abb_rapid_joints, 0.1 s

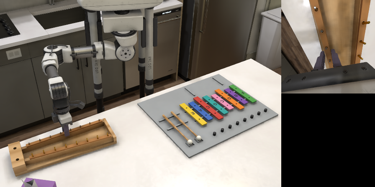R joints 89 91 -85 102 -88 95 -97, 640 -309 56, 0 -1 -100, 94 35 0, 22. Torso joints 637. Base. Camera 1745 -129 1041, -80 11 -59, 14 99 0
MoveAbsJ [88.7,91.4,-85.0,102.3,-87.9,94.6,-96.7], vmax, fine, tool0;
g_MoveTo 22.0;
Set_torso [637.0];
Set_base [0.0,0.0,0.0];

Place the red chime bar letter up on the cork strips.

MoveAbsJ [88.5,92.5,-83.8,102.2,-86.6,95.5,-96.4], vmax, fine, tool0;
g_MoveTo 30.0;
Set_base [-0.1,0.0,0.0];
